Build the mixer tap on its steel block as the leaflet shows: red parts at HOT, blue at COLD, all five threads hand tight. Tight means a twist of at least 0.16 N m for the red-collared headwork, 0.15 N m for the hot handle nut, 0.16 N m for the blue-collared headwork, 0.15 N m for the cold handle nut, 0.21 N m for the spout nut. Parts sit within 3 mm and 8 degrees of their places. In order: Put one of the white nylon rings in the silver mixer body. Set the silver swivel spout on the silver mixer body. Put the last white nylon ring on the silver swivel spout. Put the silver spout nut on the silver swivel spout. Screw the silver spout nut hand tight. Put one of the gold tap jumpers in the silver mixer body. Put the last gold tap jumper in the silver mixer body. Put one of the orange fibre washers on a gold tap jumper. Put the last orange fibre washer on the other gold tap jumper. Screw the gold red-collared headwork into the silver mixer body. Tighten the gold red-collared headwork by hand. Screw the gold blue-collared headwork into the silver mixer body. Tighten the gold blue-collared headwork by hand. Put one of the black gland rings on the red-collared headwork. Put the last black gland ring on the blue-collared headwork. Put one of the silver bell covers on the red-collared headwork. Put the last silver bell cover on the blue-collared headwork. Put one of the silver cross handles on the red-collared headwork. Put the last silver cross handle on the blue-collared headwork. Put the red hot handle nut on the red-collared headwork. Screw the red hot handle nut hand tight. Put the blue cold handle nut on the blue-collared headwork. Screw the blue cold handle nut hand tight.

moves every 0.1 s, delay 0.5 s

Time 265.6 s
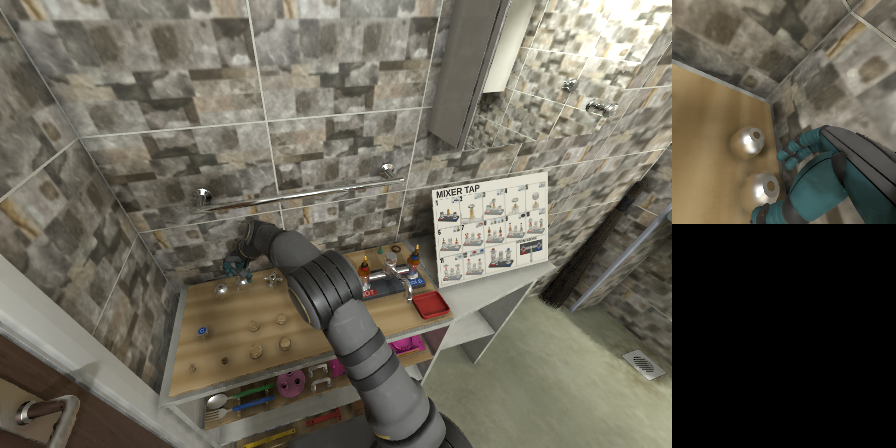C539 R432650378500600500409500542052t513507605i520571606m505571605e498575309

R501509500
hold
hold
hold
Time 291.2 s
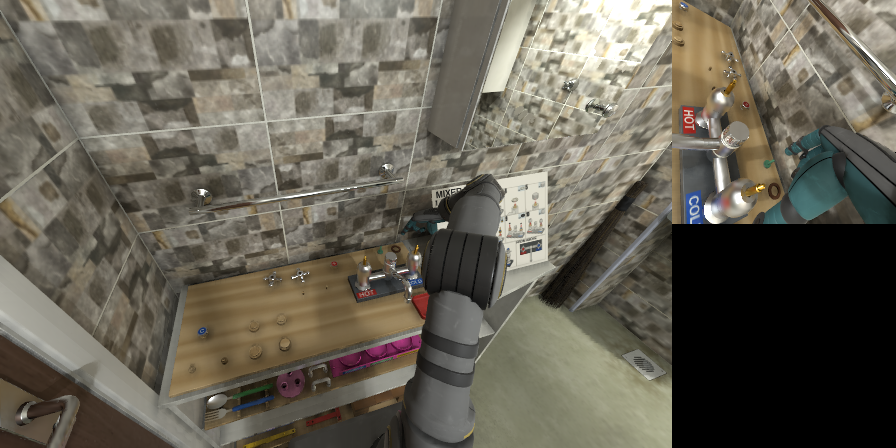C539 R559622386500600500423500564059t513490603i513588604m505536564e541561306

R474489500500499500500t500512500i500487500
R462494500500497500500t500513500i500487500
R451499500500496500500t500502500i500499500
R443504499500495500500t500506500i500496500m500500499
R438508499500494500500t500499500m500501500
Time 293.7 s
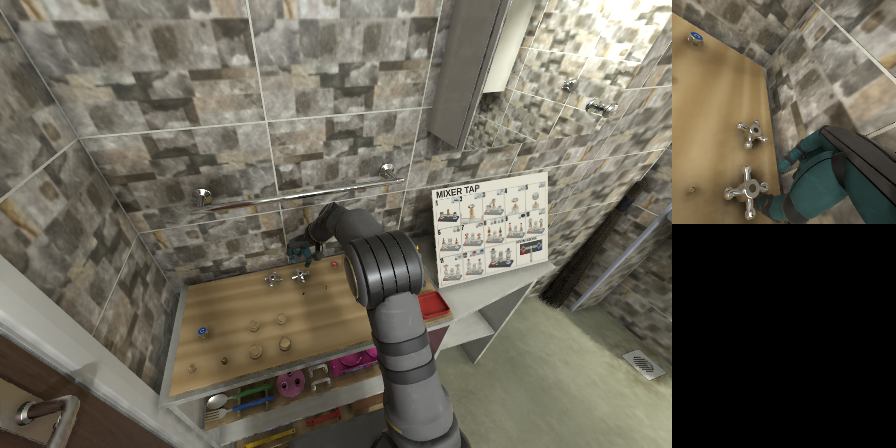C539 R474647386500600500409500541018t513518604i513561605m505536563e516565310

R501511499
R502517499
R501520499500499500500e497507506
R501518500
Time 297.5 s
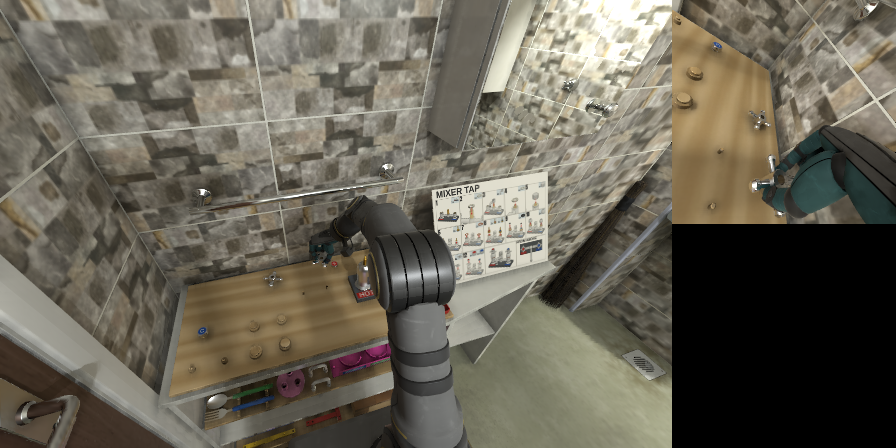C539 R496634381500600500408500538007t513526604i514555605m505538553e525557300

R531493494
R521504497
R511509499
hold
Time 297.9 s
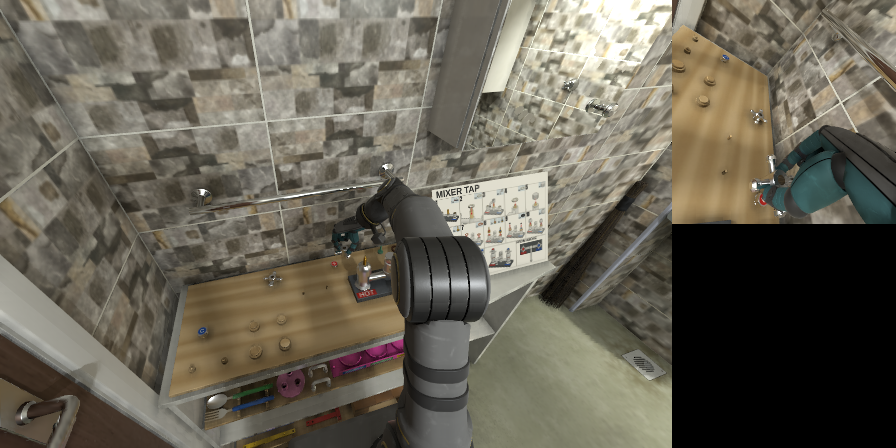C539 R512621377500600501407500537007t513526604i513555605m505537553e530554295

hold
R500501500
hold
hold
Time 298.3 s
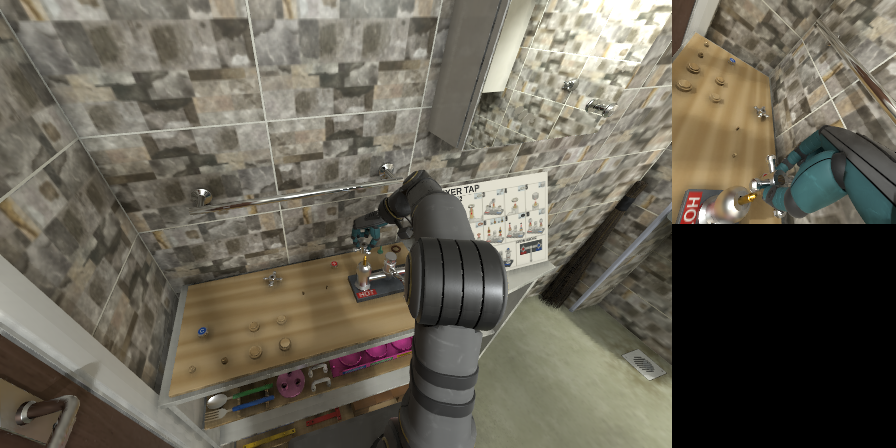C539 R521619375500600500407500536007t513526604i513555605m505537553e532554295

hold
R500501500500499500500
R500503499
R500505499
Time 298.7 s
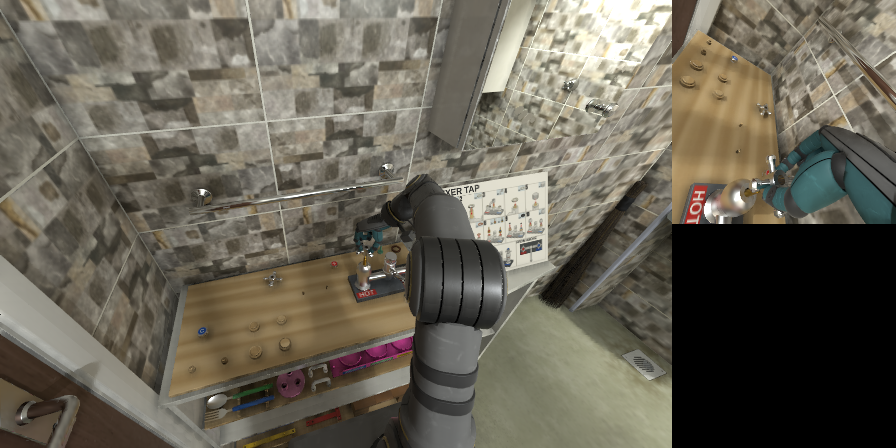C539 R522620375500600500407500536007t513526604i513555605m505537553e532554295

R500507500500499500500
R500507500
R500507500
R500507500
R500507500
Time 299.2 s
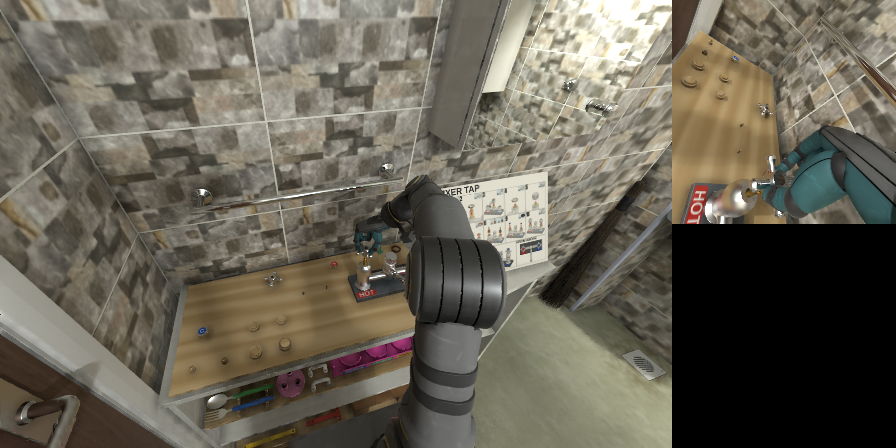C539 R522621375500600500406500535007t513526604i513555605m505537553e532554295

R500507500
R501507500
R501507500
R501507501
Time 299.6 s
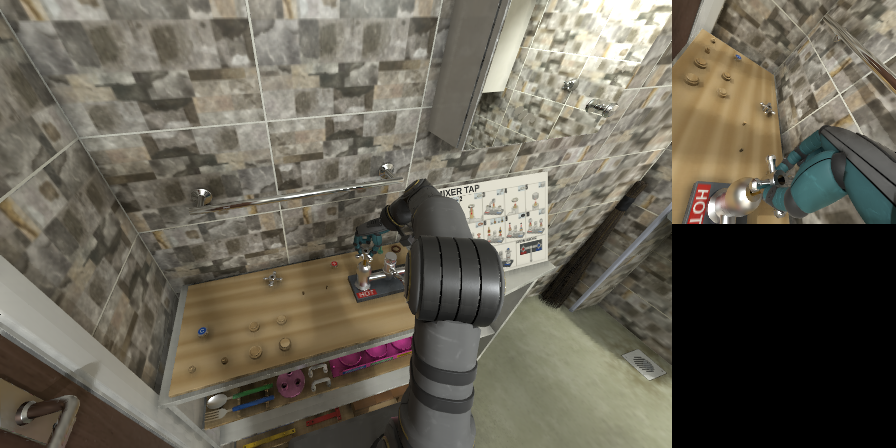C539 R522624375500600500406500535007t513526604i513555605m505537553e532554296

R500507501
R500507500
R500507500
R500507500
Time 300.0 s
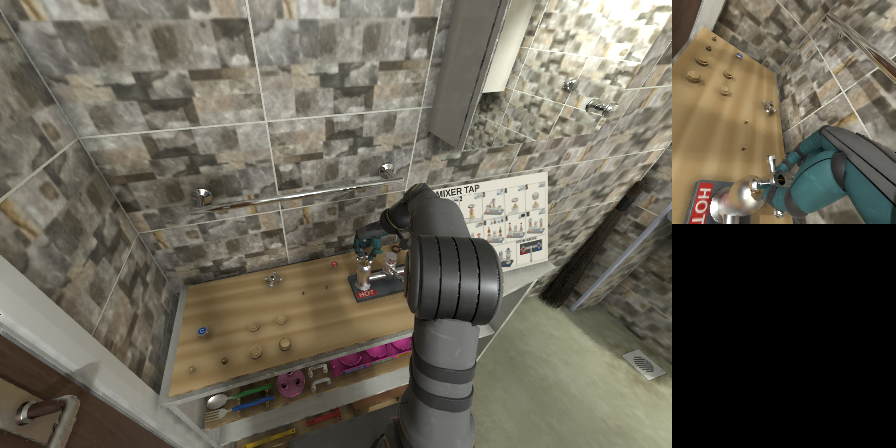C539 R522626375500600500406500535007t513526604i513555605m505537553e532555297

hold
hold
hold
Rt501508498i501491498
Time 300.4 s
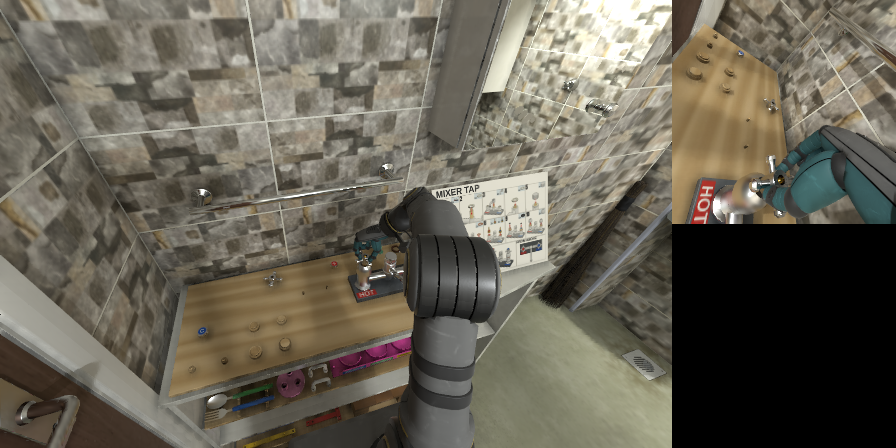C539 R522629375500600500406500535007t513526604i513555605m505537553e532555297

Rt500503499i500497499
R500499500t500499500i500501500
Rt500499500i500501500
R500498500t500498500i500502500
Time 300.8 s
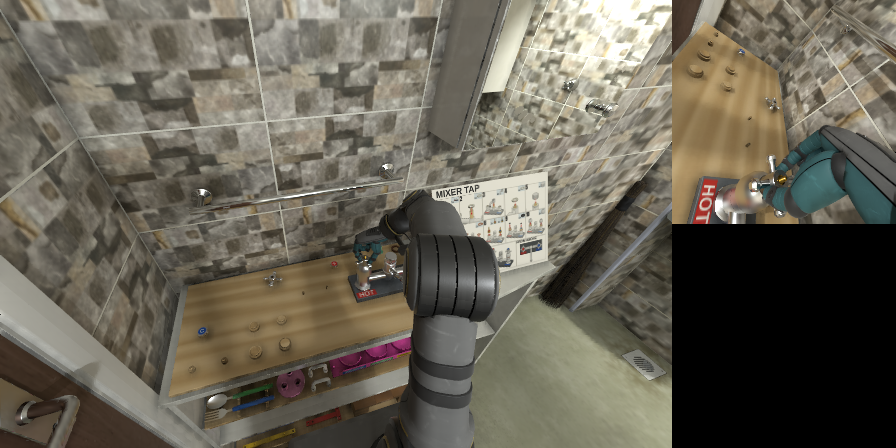C539 R522630375500600500406500535007t513526604i513554605m505537553e532555298

R500496500t500498500i500502500
R500491501t500494500i500505500m500500501
R500485501500501500500i500504500m500499505
R499474501500503500500m500500505
R495464501500505500500t500498500m500500505
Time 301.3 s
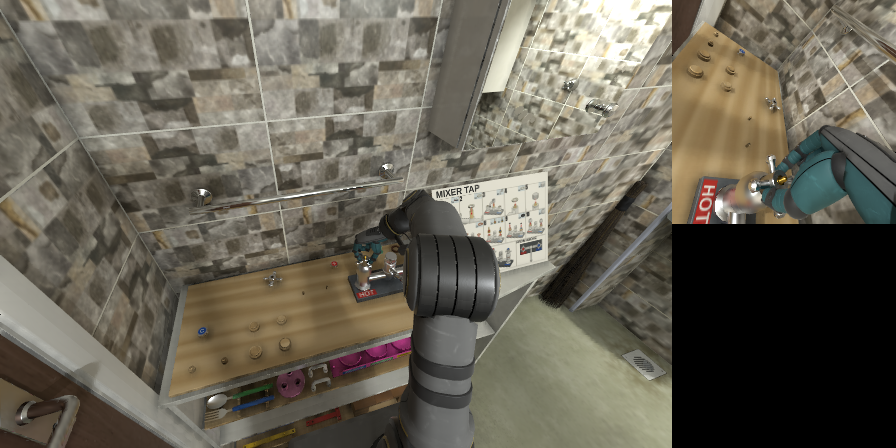C539 R522630375500600500406500535010t513524604i513557605m505537553e532555298

R482459502500507500500m500500505
R467461503500509500500
R451478505500511500500m500500503
R440497505500512500500
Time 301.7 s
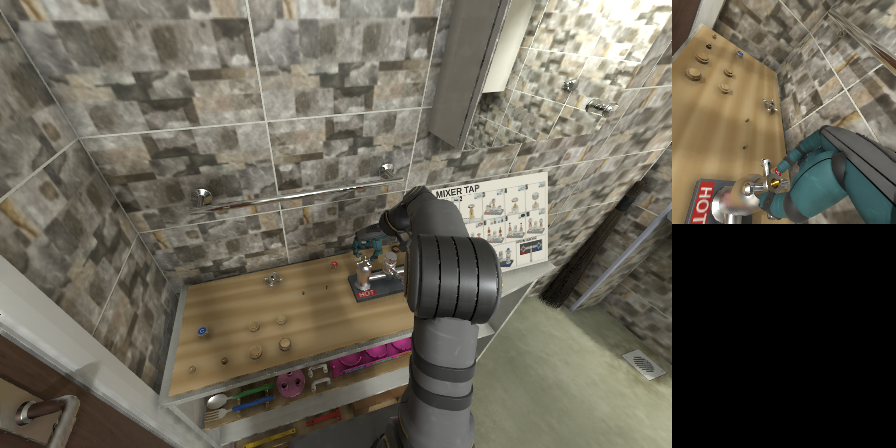C539 R522624375500600500407500536017t513519604i513561605m505537557e532554296

R436517506500512500500
R436528506500512500500
R437535506501512500500
R438538506501512501500
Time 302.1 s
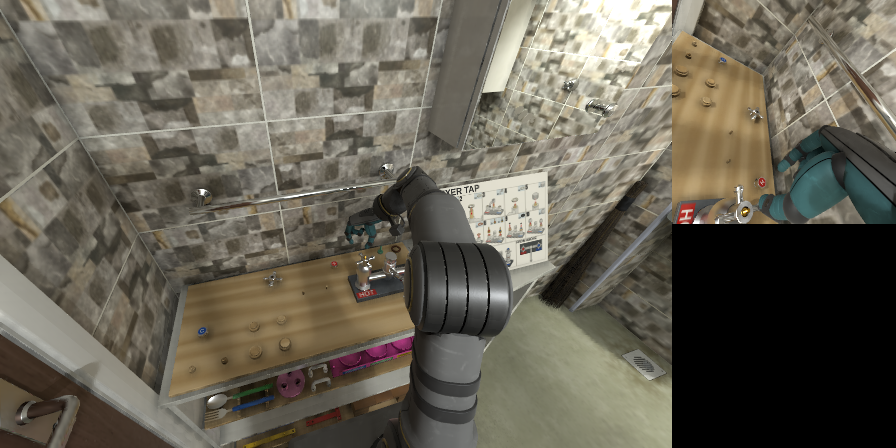C539 R513613376500600500410500544018t513518604i513561605m505537561e530552291

R439540505501512501500e474509513
R440541505500512501500
R441541505500512500500
R443539505501512500500
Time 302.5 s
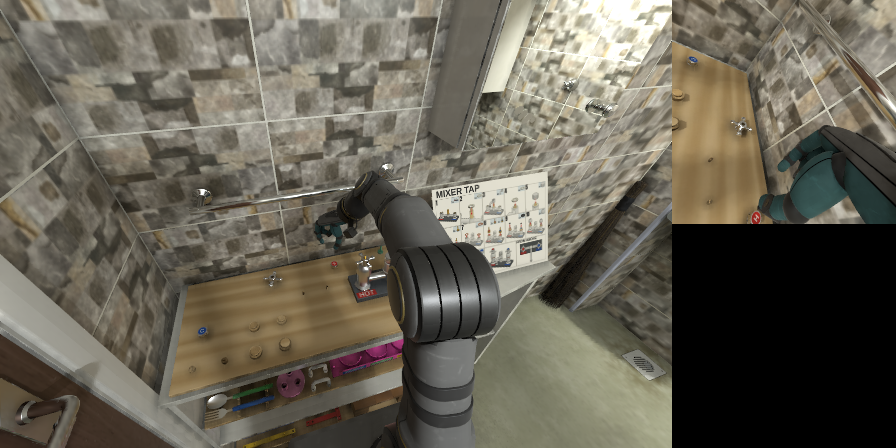C539 R492620378501600499417501556018t513518604i513561605m505537562e525553292

R449536505501511500500
R456532504501509500500
R468527504
R478522503501503500500
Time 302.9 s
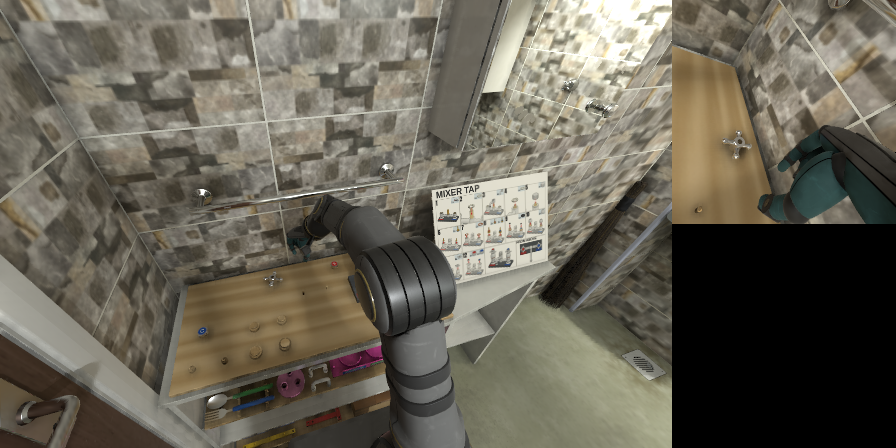C539 R472634380500600499426501567018t513518604i513561605m505537562e516557297

R488515501
hold
hold
hold
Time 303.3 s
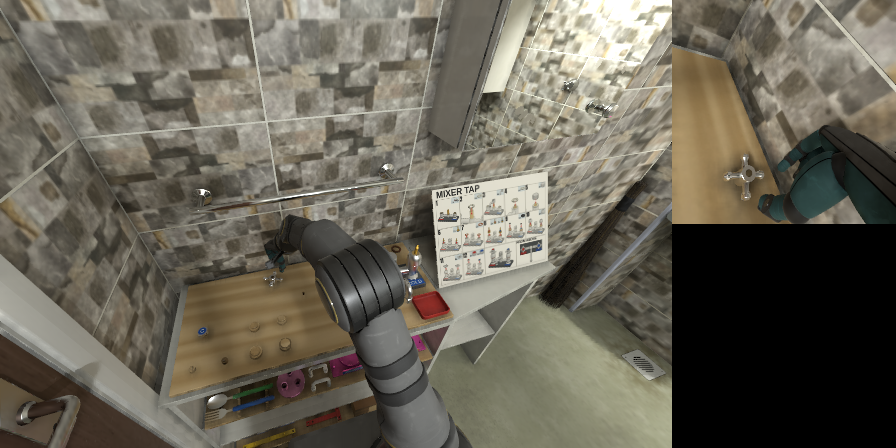C539 R457644382500600500434501575018t513518604i513561605m505537562e506563301

hold
hold
hold
hold
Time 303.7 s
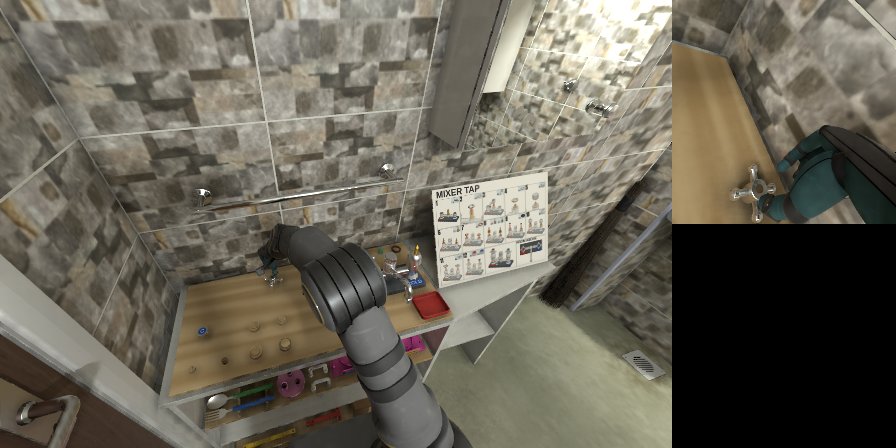C539 R454648382500600500434500575018t513518604i513561605m505537562e504565302

hold
R501499501
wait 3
R501505500
R501511499500501500500
R501518499
R501521499
R501519500
R501515500
